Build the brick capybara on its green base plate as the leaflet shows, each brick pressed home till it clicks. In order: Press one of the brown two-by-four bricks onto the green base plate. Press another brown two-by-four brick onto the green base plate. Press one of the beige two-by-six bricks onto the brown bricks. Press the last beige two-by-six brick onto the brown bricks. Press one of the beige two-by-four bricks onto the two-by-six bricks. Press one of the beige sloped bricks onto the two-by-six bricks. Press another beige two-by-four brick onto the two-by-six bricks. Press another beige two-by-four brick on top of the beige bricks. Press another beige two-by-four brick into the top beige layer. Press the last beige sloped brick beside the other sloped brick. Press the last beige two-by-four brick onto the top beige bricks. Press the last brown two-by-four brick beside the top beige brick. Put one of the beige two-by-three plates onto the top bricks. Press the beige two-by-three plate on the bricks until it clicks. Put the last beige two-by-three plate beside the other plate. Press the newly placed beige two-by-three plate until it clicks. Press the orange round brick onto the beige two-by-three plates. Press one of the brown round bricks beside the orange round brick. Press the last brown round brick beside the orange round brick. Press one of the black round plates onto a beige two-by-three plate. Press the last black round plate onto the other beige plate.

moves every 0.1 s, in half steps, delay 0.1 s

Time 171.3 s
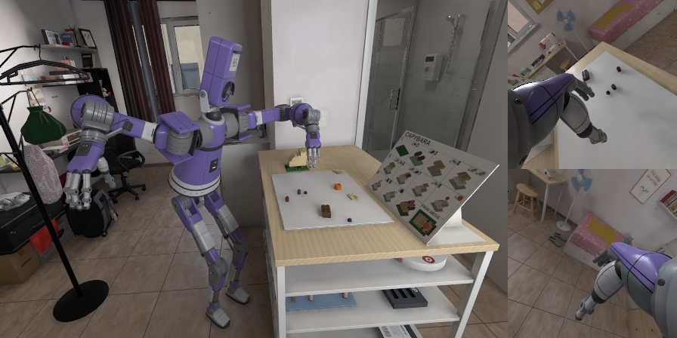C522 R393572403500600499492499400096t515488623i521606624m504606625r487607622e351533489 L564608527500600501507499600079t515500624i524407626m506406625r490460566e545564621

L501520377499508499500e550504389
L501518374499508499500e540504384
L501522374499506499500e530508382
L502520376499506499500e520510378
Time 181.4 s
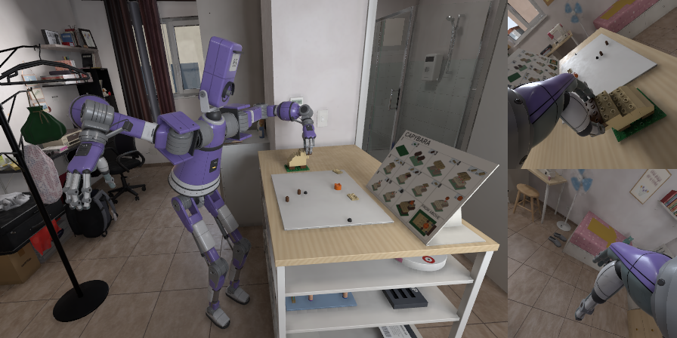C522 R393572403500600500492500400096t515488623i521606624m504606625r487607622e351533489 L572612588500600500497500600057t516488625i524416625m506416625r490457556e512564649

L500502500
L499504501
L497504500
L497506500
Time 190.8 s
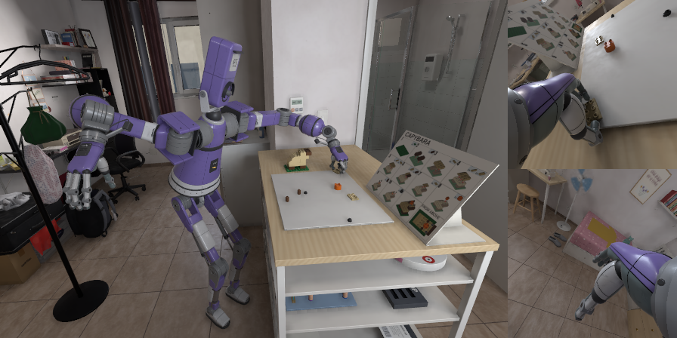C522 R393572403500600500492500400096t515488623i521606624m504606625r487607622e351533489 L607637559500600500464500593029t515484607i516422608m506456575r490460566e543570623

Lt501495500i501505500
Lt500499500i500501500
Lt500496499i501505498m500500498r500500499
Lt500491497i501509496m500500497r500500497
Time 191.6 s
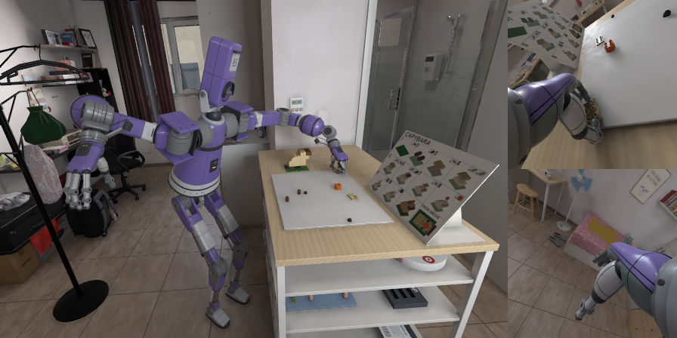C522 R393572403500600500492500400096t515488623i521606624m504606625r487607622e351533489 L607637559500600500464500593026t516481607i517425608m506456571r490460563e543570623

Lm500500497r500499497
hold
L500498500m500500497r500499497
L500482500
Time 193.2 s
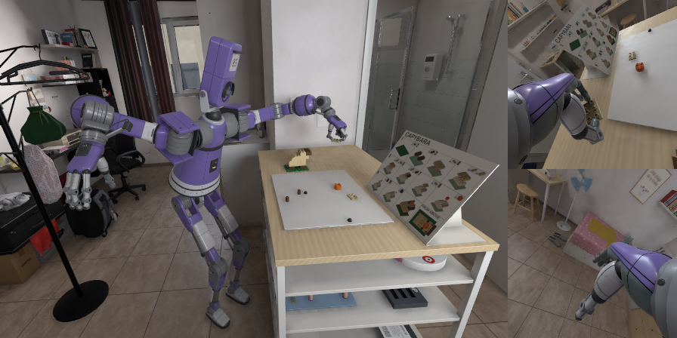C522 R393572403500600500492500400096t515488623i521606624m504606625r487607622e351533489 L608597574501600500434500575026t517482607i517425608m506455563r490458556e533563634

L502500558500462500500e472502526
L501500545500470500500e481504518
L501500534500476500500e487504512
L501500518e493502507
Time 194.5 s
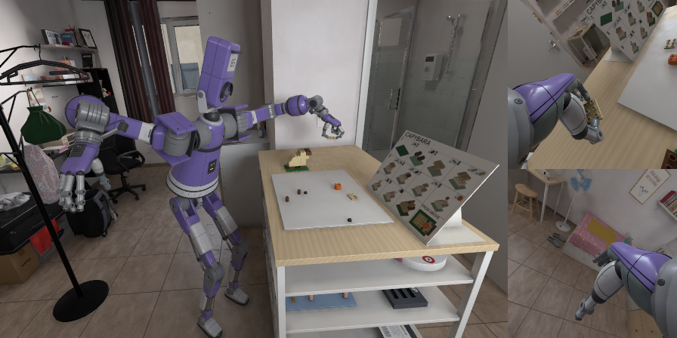C522 R390572398500600499492499400096t515488623i521606624m504606625r487607622e348533483 L606598584500600500413500549026t517482607i517425608m506455563r490458556e523563635

L499500501500498500500 B506468499
L500500500 B506469499
B505473500
B504478500
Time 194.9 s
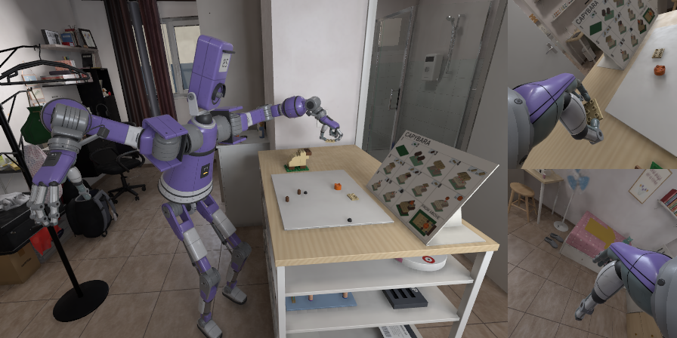C522 R384572385500600500492500400096t515488623i521606624m504606625r487607622e342533471 L599597571500600500413500548026t517482607i517425608m506455563r490458556e517563623

Lt499488496m500500499r500499500 B502485500
hold
hold
hold
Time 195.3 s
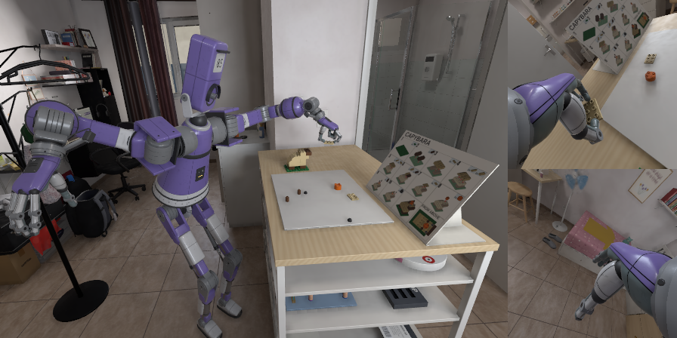C522 R380573379500600500492500400096t515488623i521606624m504606625r487607622e339533465 L596597565500600500412500548026t516481607i517424608m506455563r490457556e514563617

hold
hold
L483498511500492500500
L466500528500482500500
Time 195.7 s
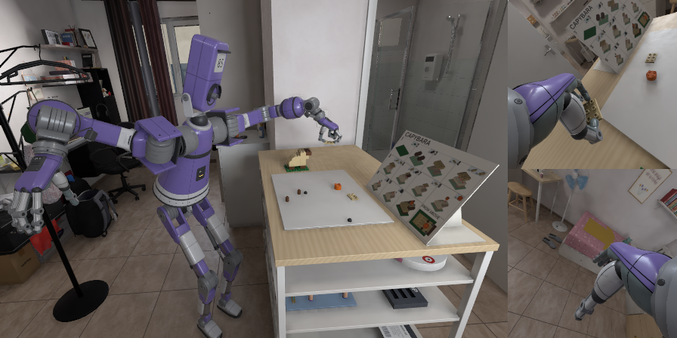C522 R381572380500600500492500400096t515488623i521606624m504606625r487607622e339533466 L596597565500600500413500548026t516481607i517424608m506455562r490457556e514563617

L446500547500470500500
L430500560500460500500
L415500570500454500500e409504540
L411502574499452501500e402510536
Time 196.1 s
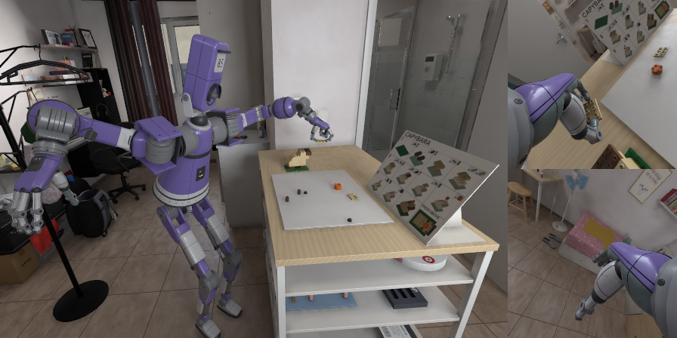C522 R381572380500600500492500400096t515488623i521606624m504606625r487607622e339533465 L585597575501600500404501529026t516481607i517424608m506455562r490457556e502563624

L421514568499456501500
L434530555501462501500
L460546534501478501500
L485552511500492503500
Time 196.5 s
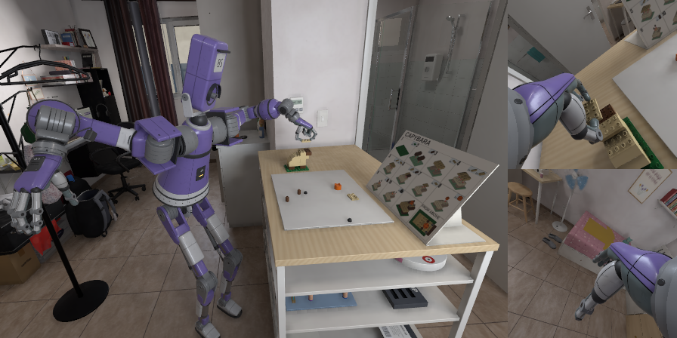C522 R381572380500600499492499400096t515488623i521606624m504606625r487607622e339533465 L568601589501600500400501497026t516481607i517424608m506455562r490457556e482564631

L497546503
L500530500e501508499
L500516500
hold
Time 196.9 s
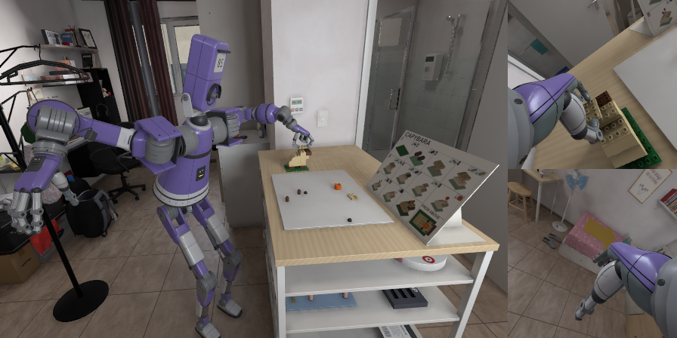C522 R381572379500600500492500400096t515488623i521606624m504606625r487607622e339533465 L566610591500600500400500493026t516481607i517424608m506455562r490457556e479565631

hold
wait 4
L500502503500498500500
L500504506500496500500
L498506504
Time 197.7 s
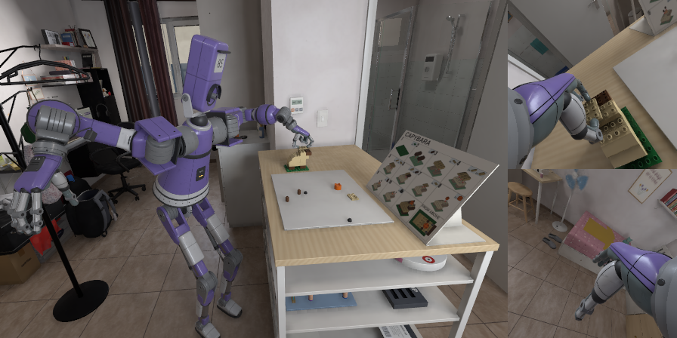C522 R381572379500600500492500400096t515488623i521606624m504606625r487607622e339533465 L566611591500600500400500492026t516481607i517424608m506455562r490457556e479565631

L499506501
L500504500
L501504501
L500508500
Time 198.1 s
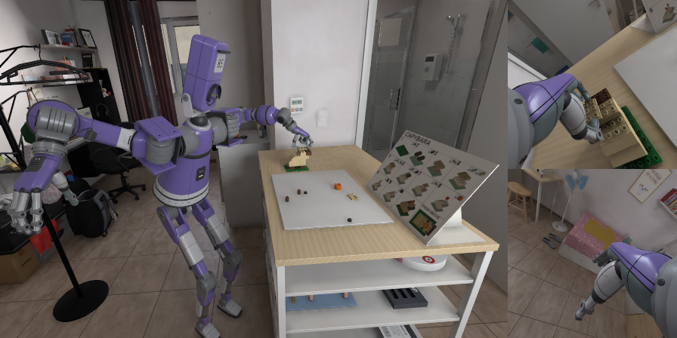C522 R381572379500600500492500400096t515488623i521606624m504606625r487607622e339533465 L566612591500600500400500491026t516481607i517424608m506455562r490457556e479565631

L500514500
L500518500
L500522500
Lt502489497
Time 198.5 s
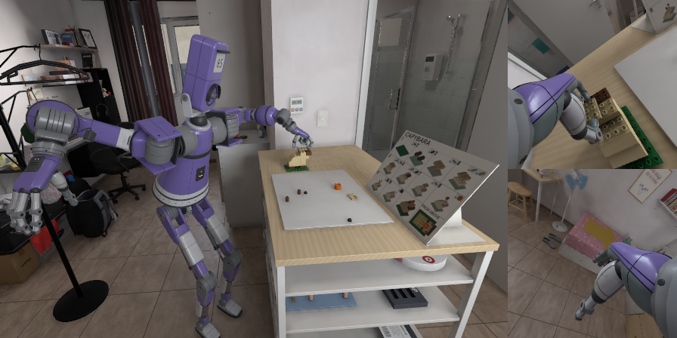C522 R380572379500600500492500400096t515488623i521606624m504606625r487607622e339533465 L566613591501600500400501491026t515481606i517424608m506455562r490457556e478565631

hold
hold
L500510500
L500504500
hold
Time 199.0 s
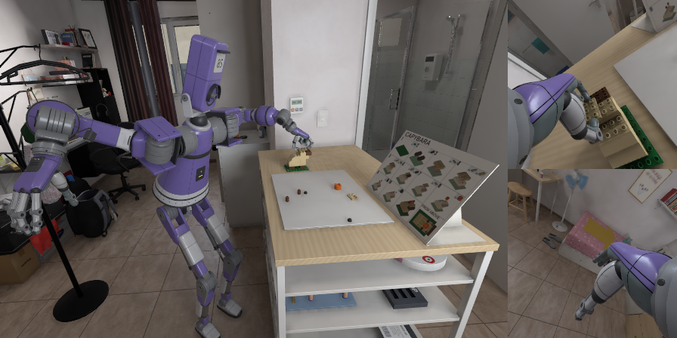C522 R380572379500600500492500400096t515488623i521606624m504606625r487607622e339533465 L566613591501600500400501491026t516481606i517424608m506455562r490457556e478565631

L500504500
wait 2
L500502500t500494499i500507499
L500500500t499500500i500501500
Lt499501500i500499500
L500500500t499502501i500498500
L500498500t500503501i500497501
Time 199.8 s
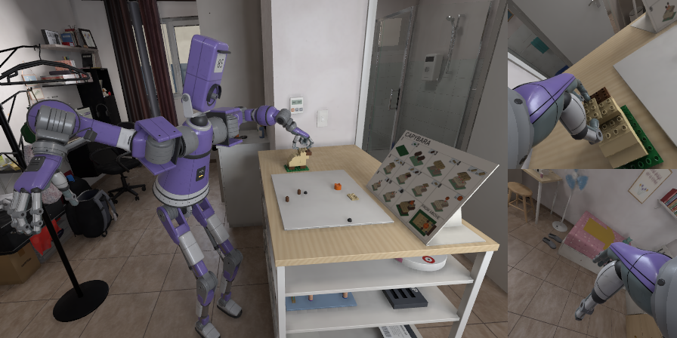C522 R381572379500600500492500400096t515488623i521606624m504606625r487607622e339533465 L566613591500600500400500491027t515482607i517424608m506455562r490457556e478565631

L500496500t500503502i499496503
L500490500t500503502m500501503r500501503
L500486500m500501505r500502504
L500484500m500501506r500501505
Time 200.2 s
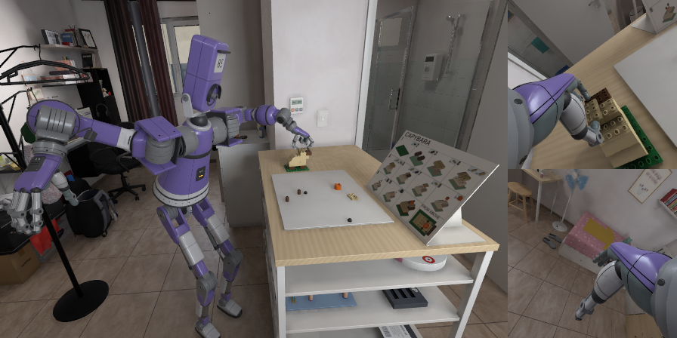C522 R381572379500600500492500400096t515488623i521606624m504606625r487607622e339533465 L566612591500600500400500491032t515485609i516420611m506456564r490457558e479564631

L503486500i500500499m500500506r500501505
L511492500m500500506r500501505
L524496502
L534500501m500500503r500501502e527506497
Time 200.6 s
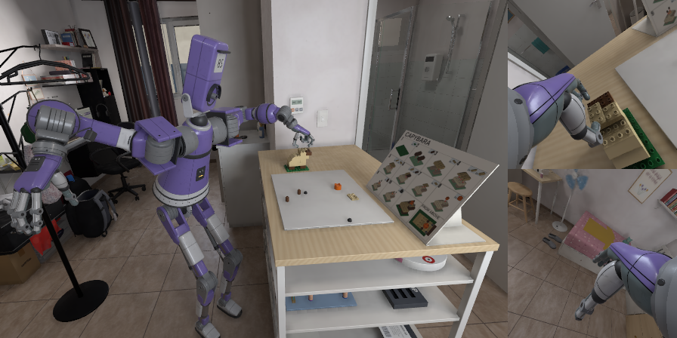C522 R381572379500600500492500400096t515488623i521606624m504606625r487607622e339533465 L568609592500600500400500491033t515486609i516420610m506456572r490459564e480564631

L537502501
L531504501r500500501
L521508502r500500501
L510516502
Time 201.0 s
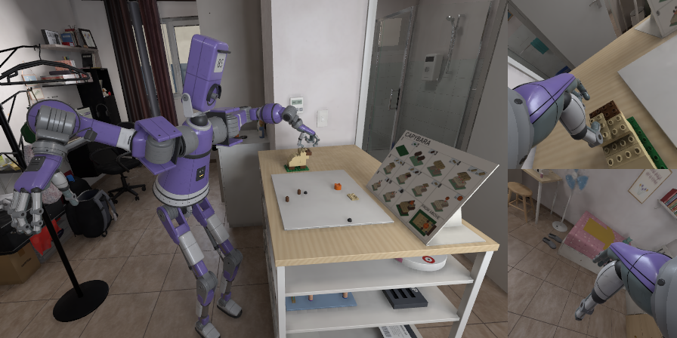C522 R381572379500600500492500400096t515488623i521606624m504606625r487607622e339533465 L575610592500600500400500491033t515486609i516420610m506456574r490460566e486564630

L503522500
L500526500
L500532500t501501501
L500532500
